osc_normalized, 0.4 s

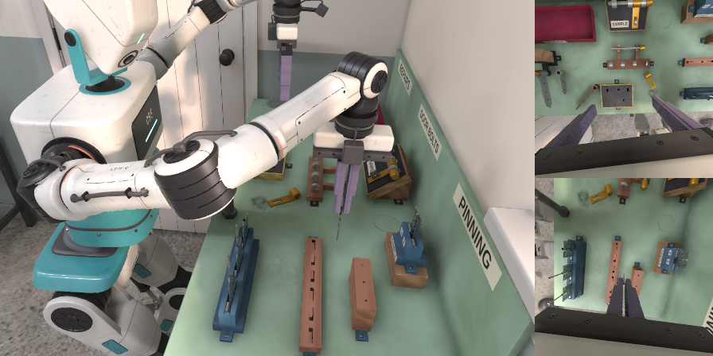R 551 -186 1066, 1 0 -100, 99 -12 1, 5. L 449 231 1134, 0 0 -100, 0 -100 0, 128. Base. Camera 401 -770 1545, 1 81 -58, 100 0 2

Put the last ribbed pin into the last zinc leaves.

[-0.532, 0.179, 0.057, 0.018, -0.003, 0.001, 1.00, 0.000, 0.000, 0.000, 0.000, 0.000, 0.000, -1.00, 0.000, 0.000, 0.000]
